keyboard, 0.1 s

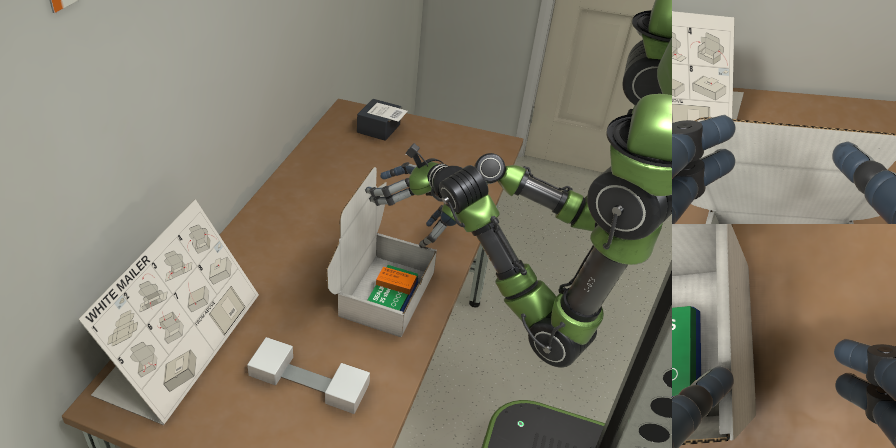R 242 1187 1405, -46 86 21, 41 0 91, 62, tips 0 -40 145, 12 39 147, -12 39 146. L 99 933 1275, -82 44 37, 41 0 91, 60, tips 0 39 146, 12 -38 147, -12 -38 147. Base. Camera 2063, 0 63 77, 100 0 0

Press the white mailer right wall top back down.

L> a16 f1 w8 i1 j1
